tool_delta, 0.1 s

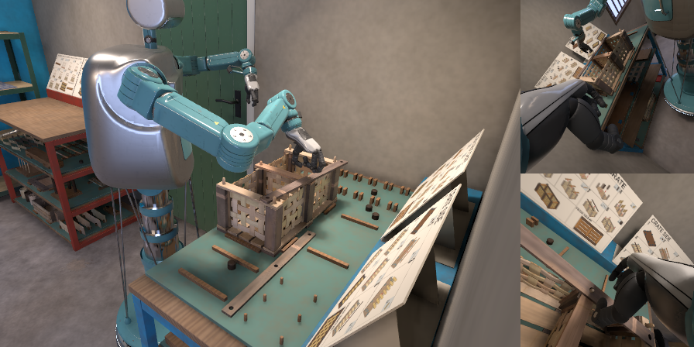R 153 440 959, 0 100 0, 70 0 -71, 25, tips 16 19 106, 16 75 108, 7 44 74. L -34 376 1521, 0 100 0, -36 0 93, 25, tips 17 -19 107, 17 -75 107, 6 -43 74. Base. Camera 655, 1 43 91, 100 -2 0

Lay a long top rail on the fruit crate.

R500500500500500499501t500499500i500500500m500500500 L500500500500500500499t500500500i500500500m500500499 B500500500
